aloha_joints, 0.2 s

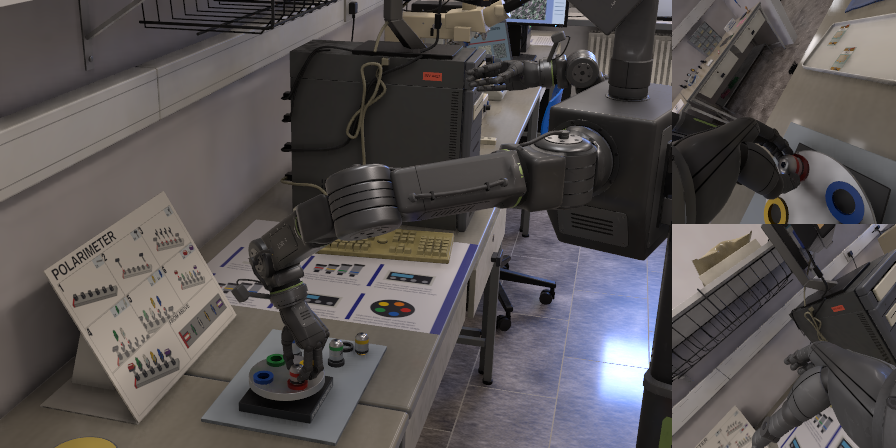R joints 6 43 33 139 70 -68 91, 443 -272 471, 48 86 -15, 87 -49 -6, 81, tips 13 -10 103, 18 89 104, 3 90 105, -11 90 102, -24 88 86. L joints 90 57 -124 85 102 -81 -165, 429 394 89, 18 -3 -98, 97 -14 19, 20, tips 12 -23 104, 20 -55 105, 5 -56 105, -9 -36 47, -18 -35 43. Torso joints 780. Base. Camera -402 1450 871, 54 -76 -36, -81 -58 0
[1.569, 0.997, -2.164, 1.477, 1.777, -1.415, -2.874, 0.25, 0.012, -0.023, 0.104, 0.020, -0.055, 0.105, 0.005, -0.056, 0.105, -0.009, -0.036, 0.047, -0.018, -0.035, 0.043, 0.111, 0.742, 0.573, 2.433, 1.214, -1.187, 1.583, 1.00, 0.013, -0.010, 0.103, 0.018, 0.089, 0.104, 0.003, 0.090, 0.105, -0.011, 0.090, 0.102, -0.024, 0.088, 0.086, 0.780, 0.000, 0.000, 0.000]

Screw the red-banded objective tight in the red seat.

[1.566, 1.005, -2.156, 1.471, 1.796, -1.407, -2.833, 0.26, 0.012, -0.022, 0.104, 0.020, -0.056, 0.105, 0.005, -0.057, 0.105, -0.009, -0.035, 0.047, -0.018, -0.035, 0.043, 0.111, 0.742, 0.573, 2.433, 1.214, -1.187, 1.583, 1.00, 0.013, -0.010, 0.103, 0.018, 0.089, 0.104, 0.003, 0.090, 0.105, -0.011, 0.090, 0.102, -0.024, 0.088, 0.086, 0.780, 0.000, 0.000, 0.000]
